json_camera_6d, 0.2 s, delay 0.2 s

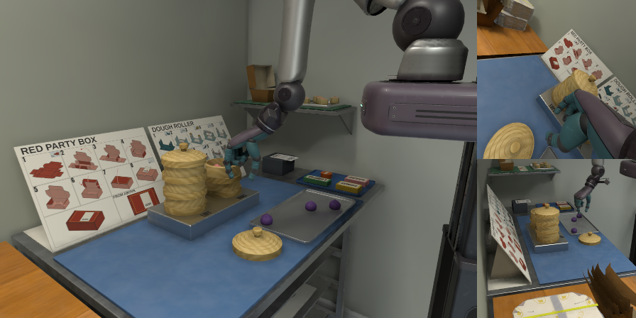R 7 41 874, -1 97 26, -96 -8 25, 23, tips 15 20 124, 15 74 125, 6 43 74, -10 40 66, -22 39 59. Base. Camera 471, 1 -97 -26
{"arm": {"position": [0.007, 0.041, 0.874], "rotation": [-0.264, 0.249, -0.932, -0.965, -0.080, 0.252], "gripper": 0.023, "thumb": [0.015, 0.020, 0.124], "index": [0.015, 0.074, 0.125], "middle": [0.006, 0.043, 0.074], "ring": [-0.010, 0.040, 0.066], "little": [-0.022, 0.039, 0.059]}, "base": [0.000, 0.000, 0.000]}

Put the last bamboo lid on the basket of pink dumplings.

{"arm": {"position": [0.048, 0.145, 0.871], "rotation": [-0.261, 0.249, -0.933, -0.965, -0.077, 0.250], "gripper": 0.023, "thumb": [0.015, 0.020, 0.124], "index": [0.015, 0.074, 0.125], "middle": [0.006, 0.043, 0.074], "ring": [-0.010, 0.040, 0.066], "little": [-0.021, 0.039, 0.059]}, "base": [0.000, 0.000, 0.000]}
